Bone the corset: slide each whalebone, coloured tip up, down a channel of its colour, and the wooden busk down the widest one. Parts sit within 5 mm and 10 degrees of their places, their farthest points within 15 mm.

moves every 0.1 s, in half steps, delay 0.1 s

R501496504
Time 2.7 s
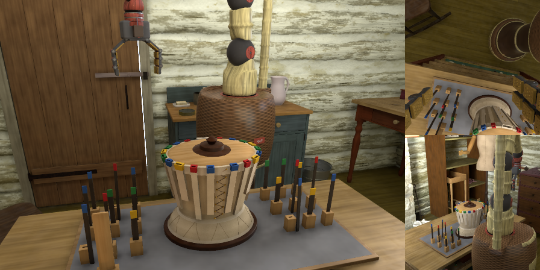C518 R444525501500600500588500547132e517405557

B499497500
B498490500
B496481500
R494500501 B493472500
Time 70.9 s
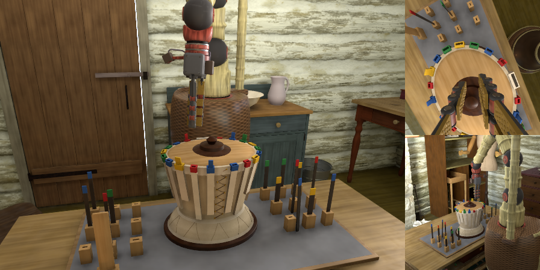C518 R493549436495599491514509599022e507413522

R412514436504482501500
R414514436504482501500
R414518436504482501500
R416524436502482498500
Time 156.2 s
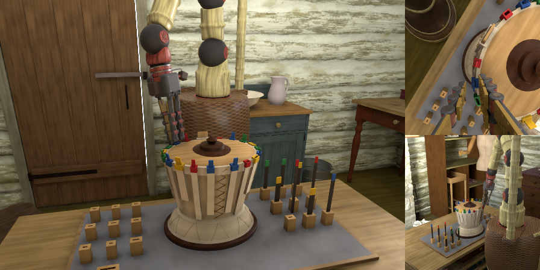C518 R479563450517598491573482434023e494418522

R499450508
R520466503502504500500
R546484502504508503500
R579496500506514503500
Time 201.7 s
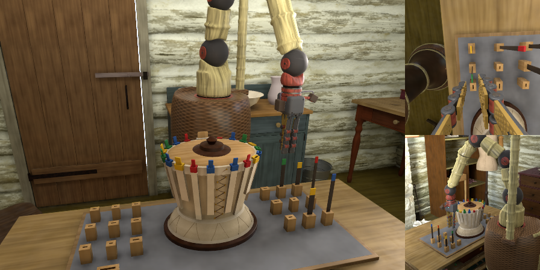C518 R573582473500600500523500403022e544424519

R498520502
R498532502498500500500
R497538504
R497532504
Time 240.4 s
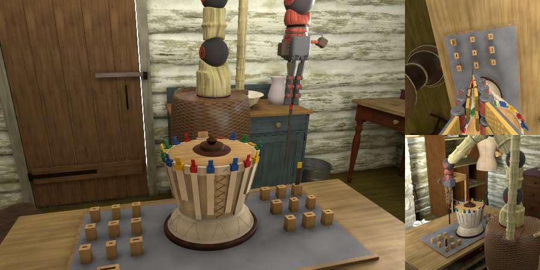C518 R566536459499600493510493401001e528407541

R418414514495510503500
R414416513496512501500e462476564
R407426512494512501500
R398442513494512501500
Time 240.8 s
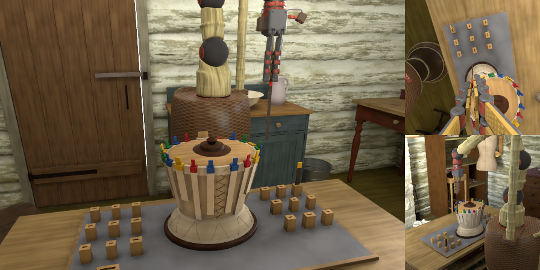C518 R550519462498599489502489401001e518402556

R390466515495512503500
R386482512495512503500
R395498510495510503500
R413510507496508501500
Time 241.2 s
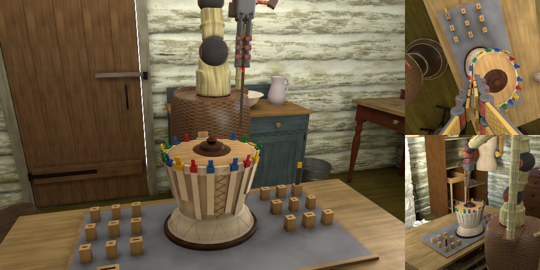C518 R528511465497599485494485401001e513400569

R445522502
R472528497498502502500
R490520498
hold
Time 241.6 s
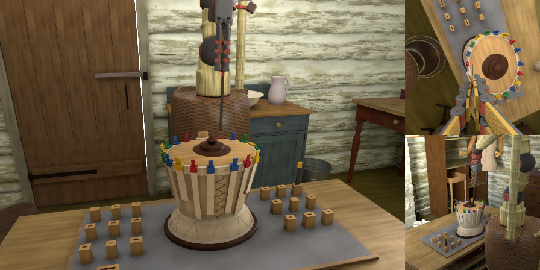C518 R516515465496599483491483402001e513400570

R499498504
hold
hold
hold
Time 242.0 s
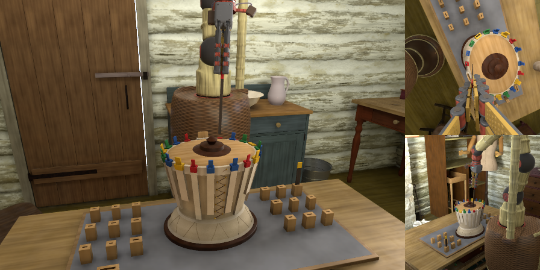C518 R516516465496598483491482402001e513400570

R500498502
R499500506
R500502510500502500500
R500504512
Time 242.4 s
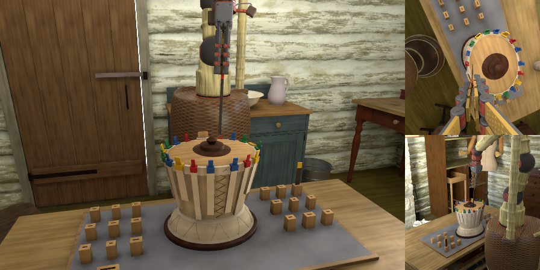C518 R516516465496598483491483402001e513400570

R500504512
R500504510
R500502510
R500502510
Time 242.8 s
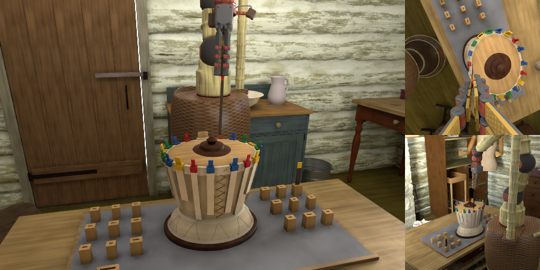C518 R516518468496598483490483402001e513400571

R498502510
R498504512502500500500
R500504512
R501506508
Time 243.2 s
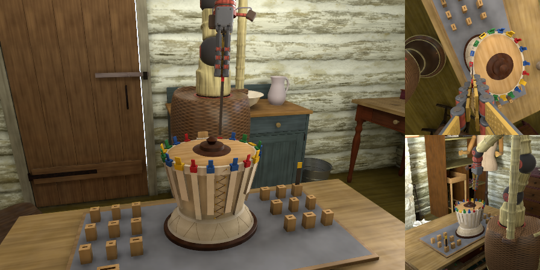C518 R516519469496599483490483402001e513401572

R499506506
R497508504
R498508502
R498508500
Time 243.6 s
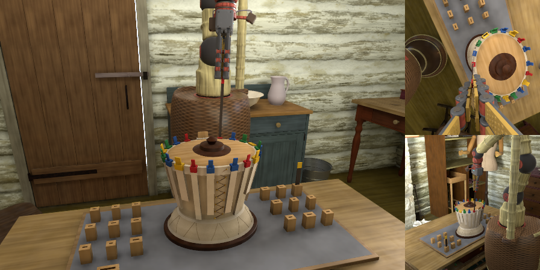C518 R516521470495599484490483402001e513401571

R498508500
R498508500
R498506502
R498504502
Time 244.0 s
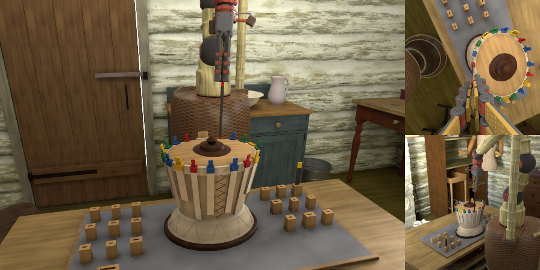C518 R516523470496599484490483402001e513401570

hold
hold
hold
R496512499
R496526497
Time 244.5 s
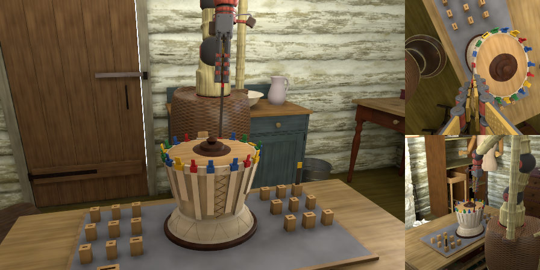C518 R516523470496599484490483402001e513401570

R495548493
R495566491
R494578489
R494578489
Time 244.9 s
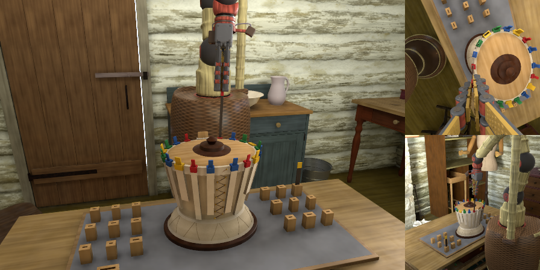C518 R516532468496599484490483402001e513402563

R494578491
R494578491
R494578491
R494578491
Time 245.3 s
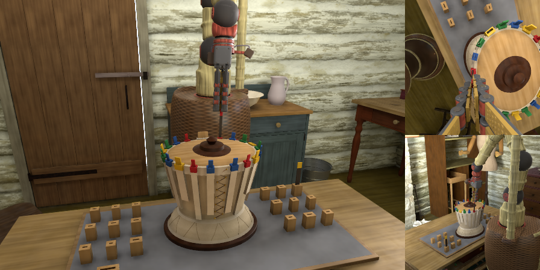C518 R515547465496599484490484402001e514405550

R495566493
R495550495
R496532499
R498518502
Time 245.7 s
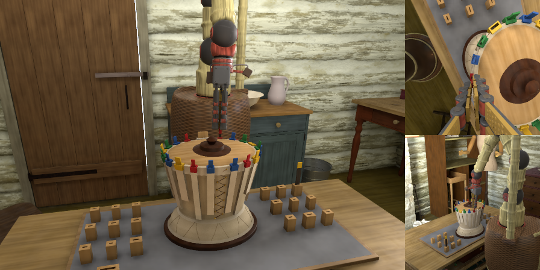C518 R515560463496599484490484402001e514410539

R498510502
R498508502
hold
R498506502
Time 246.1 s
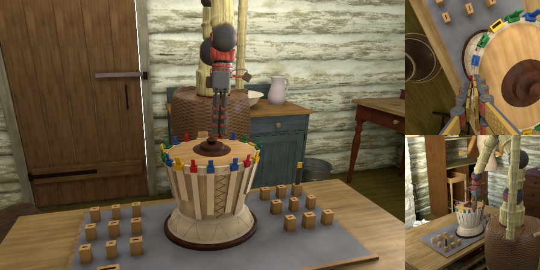C518 R514563463496599484490483402001e515411536

R498508502
hold
hold
R497504504500500500511
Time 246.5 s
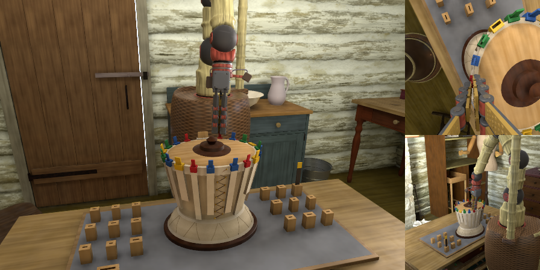C518 R514563463496599483490483402001e515411536

R497502504
hold
R497500504
hold
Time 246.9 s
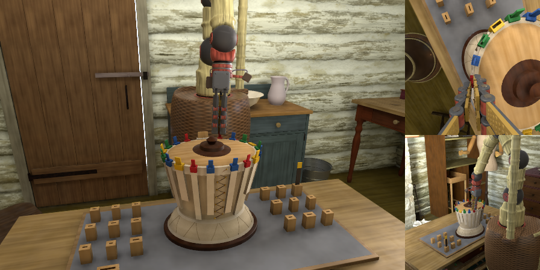C518 R514564463496599484490483402011e514411536

R499492504500500500511
R501482506
R501470506
R501458508
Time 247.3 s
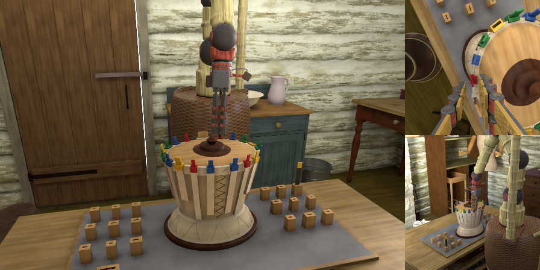C518 R514562463496599484490483402022e514411537

R505456509
R517468509502498500500
R535486510502496500500
R561498511504494501500
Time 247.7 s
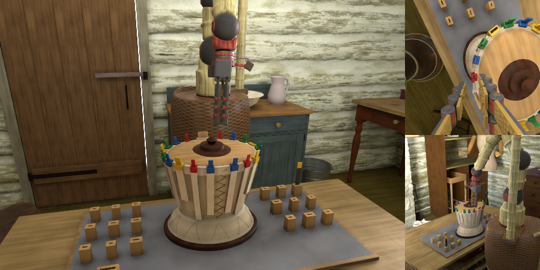C518 R517555465496599484491484402022e515408544

R585502515506490501500
R600506520508488499500
R604514522507486497500
R602528522507486497500
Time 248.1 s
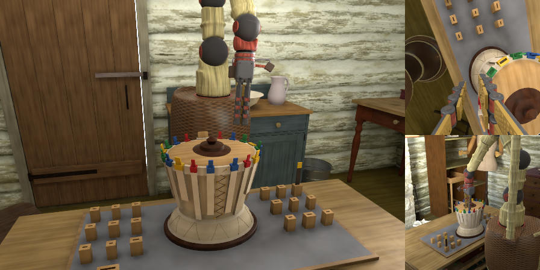C518 R535556467496599488498488401022e519408543

R598540521507486497500
R596546519507488497500
R594550519507488497500
R592552518507488497500
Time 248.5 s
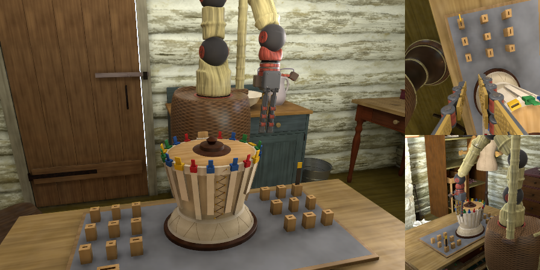C518 R555564471497600492507492401022e529412536

R592552518507488495500
R592552518507486495500
R590552518507486495500
R582550517507488497500
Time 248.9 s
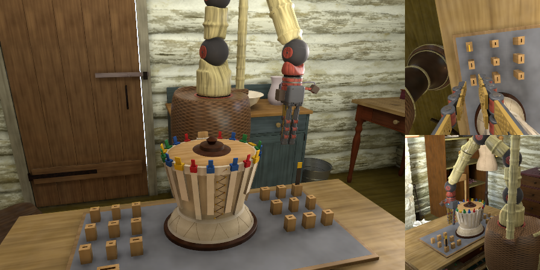C518 R575576475498600497516497401022e541420527

R573548513505490497500
R545540508503494496500
R517532505
R502516502
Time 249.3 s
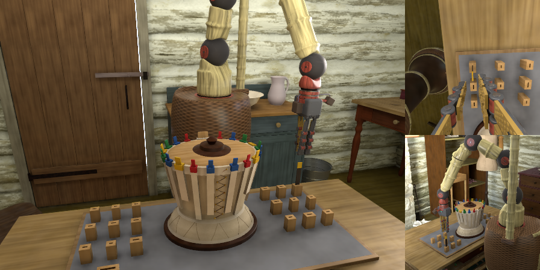C518 R589586477498600500522500402022e553428521

hold
hold
hold
R498506500500498498491
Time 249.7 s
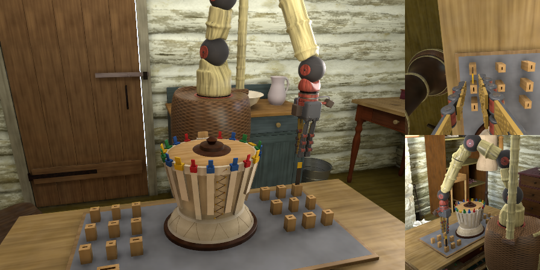C518 R588587477499600500522500402022e554429520

R496514499
R496528499
R496534499
R498534500
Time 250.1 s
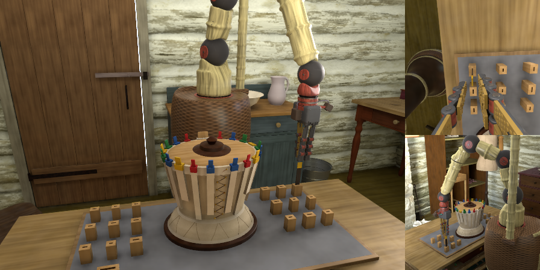C518 R588593477500600500523500403016e556433517

R498524500500500498484
R495514503
R496504501
R498500502498500500500
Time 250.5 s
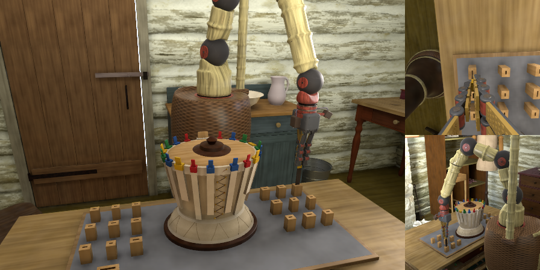C518 R588597476500600501523501403002e557435515

hold
hold
hold
R498498500
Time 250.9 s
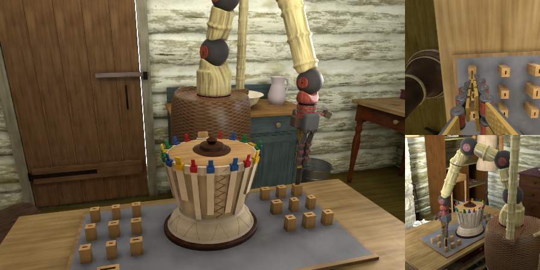C518 R589597477500600500523500403002e557436515

R496492501
R496478501
R498460502
R498444500
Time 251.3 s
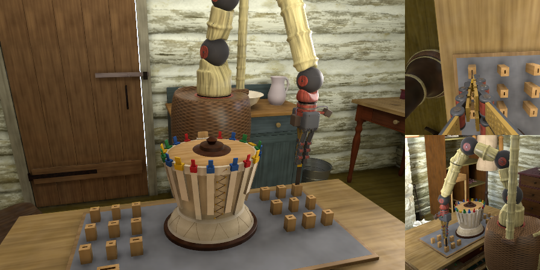C518 R588594476500600500523500403002e556434516

R498434502
R494428497500496500500
R490428496502490502500
R483438491502480502500
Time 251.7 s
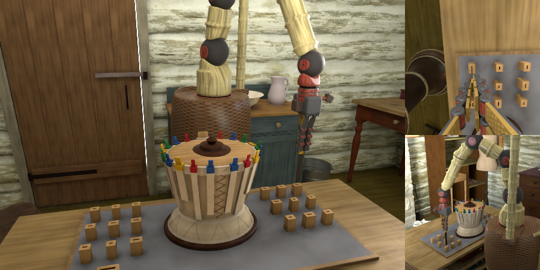C518 R588581476501600500525499403002e551426522

R476450486499472504500
R469456482499464504500
R467452482499462504500
R467448482499460506500
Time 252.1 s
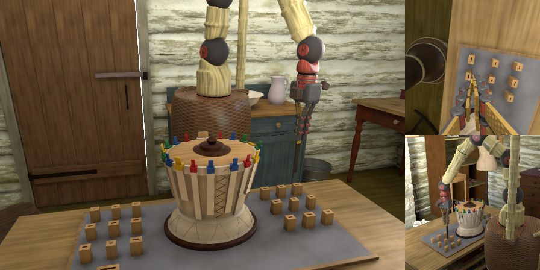C518 R583571473498600499545500411002e546421526

R467450482499460506500
R467450482499460506500
R467450480501460506500
R465450480501460506500
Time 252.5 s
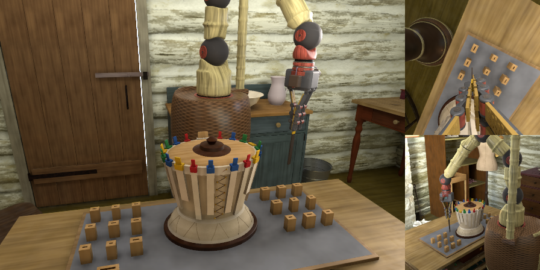C518 R577561469495600498568501427002e540416530

R467450480501460506500
R467450482501460506500
R467452482501460506500
R467450482501462506500
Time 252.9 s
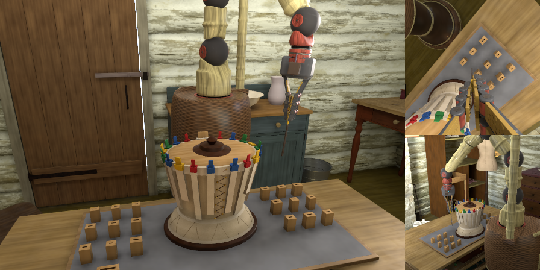C518 R570551465492600497586505450002e536412533

R467450482503462507500
R465450482503460507500
R467450480503460507500
R467450482503460507500
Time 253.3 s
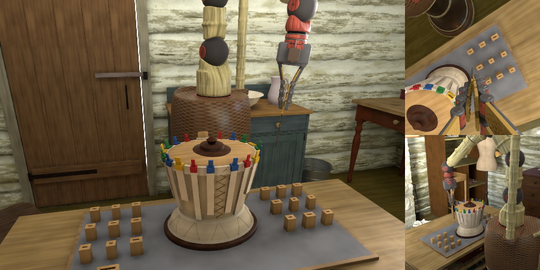C518 R564541461489599495597510477002e532409537

R467450482503462507500
R467452482503462507500
R465454482503460507500
R463458477503460507500
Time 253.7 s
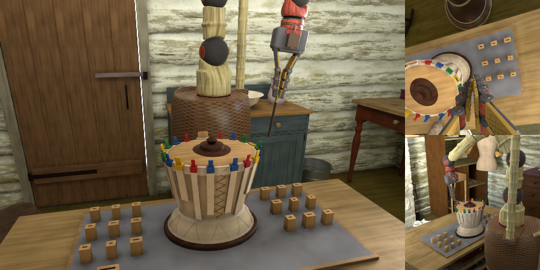C518 R557532457486599494599514505002e528406540

R459466477505460507500
R456478474505462509500
R452486473505462509500
R456498476503468507500
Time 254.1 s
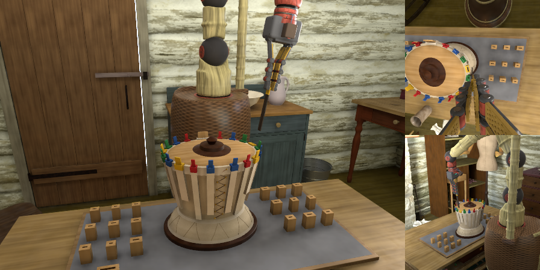C518 R549526452483598493593518533002e526405541

R463510481503474505500
R473522489501484504500
R483526495
R492518499
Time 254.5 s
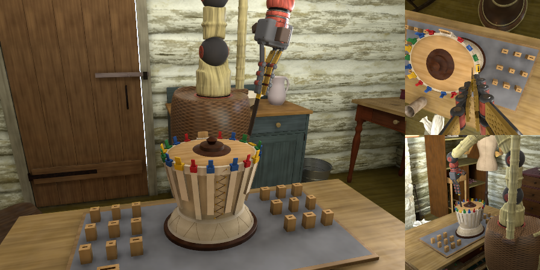C518 R542529448481598492585520548002e525406538

hold
hold
hold
hold
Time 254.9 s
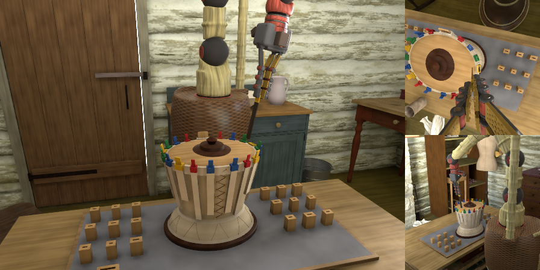C518 R542531448481598492585521548002e525407537

hold
R502500502
R503502505
R505502507
R505502507500498498500
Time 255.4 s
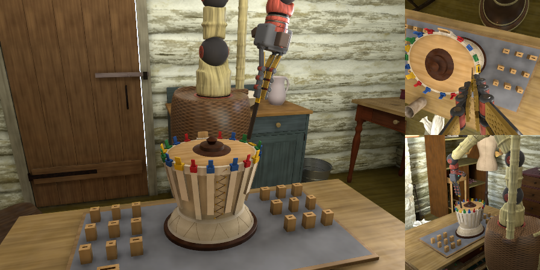C518 R543531448481598492586521548002e525407536

R507504505
R505504505
R507504505
R507504505
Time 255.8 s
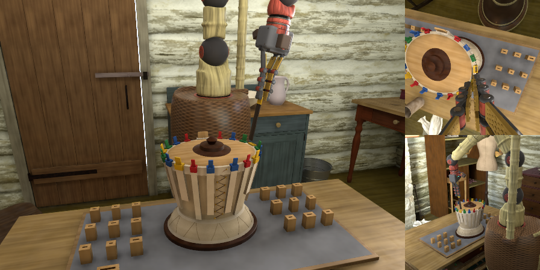C518 R544532449482598492585520548002e526407536

R505504507
R503504507
R503504505
R502506502
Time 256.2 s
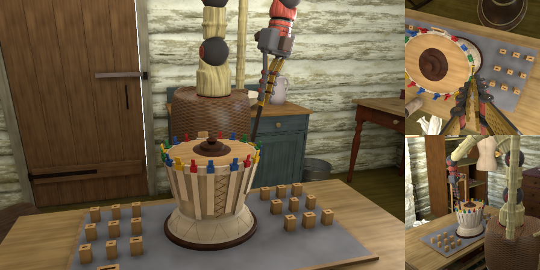C518 R546534450482598492585520548002e526407536

R500506502
R498508502
R496506501
R496508501
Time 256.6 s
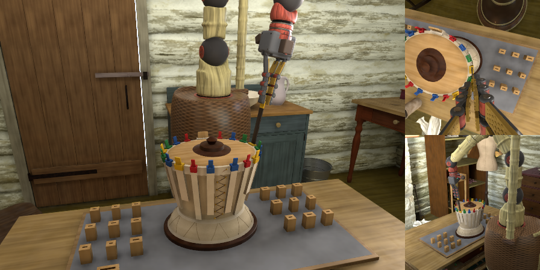C518 R546536450482598492585520548002e527408535

R496506501
R496508501
hold
hold
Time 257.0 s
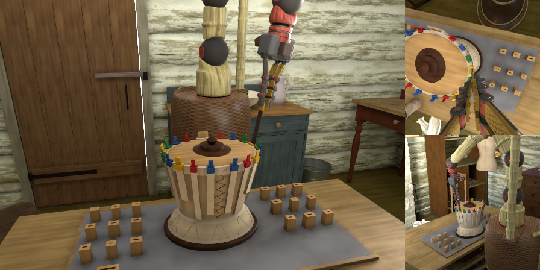C518 R546537450482598492585520548002e527408534

hold
R494512501
R492528501
R486550498
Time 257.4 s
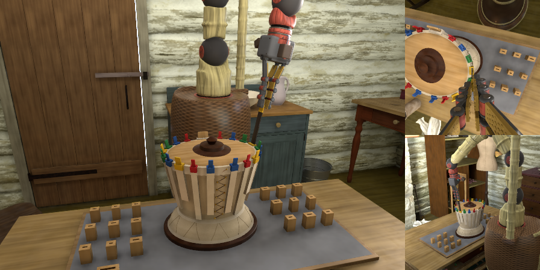C518 R546539450482598492585520548002e527409534

R485568495
R483578495
R482578497
R482568499
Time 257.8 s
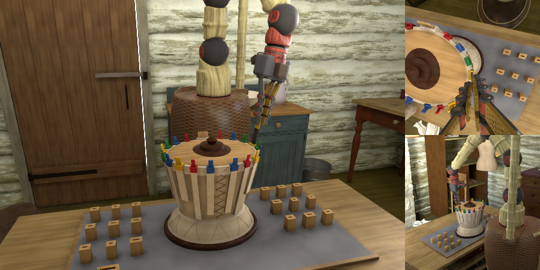C518 R543553448481598492585520548002e529413526

R486552500
R489534502
R493518503
R495508503
